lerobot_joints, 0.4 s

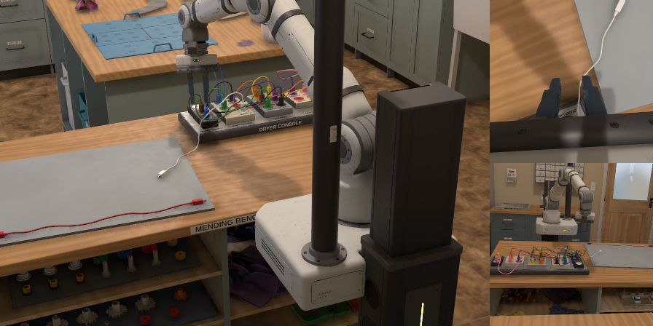R joints -14 48 66 7 80 29, 662 174 174, -25 6 -97, 29 96 -2, 26. Torso joints 544. Base. Camera -1238 728 937, 85 -30 -44, -35 -94 -2
{"j1.pos": -13.8, "j2.pos": 47.9, "j3.pos": 65.7, "j4.pos": 6.8, "j5.pos": 79.6, "j6.pos": 28.5, "grip.pos": 24, "t1.pos": 543.6, "forward.pos": 0.0, "left.pos": 0.0, "turn_left.pos": 0.0}

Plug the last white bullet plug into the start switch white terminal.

{"j1.pos": -14.0, "j2.pos": 57.6, "j3.pos": 60.6, "j4.pos": 27.6, "j5.pos": 90.2, "j6.pos": 41.2, "grip.pos": 24, "t1.pos": 543.5, "forward.pos": 0.0, "left.pos": 0.0, "turn_left.pos": 0.0}
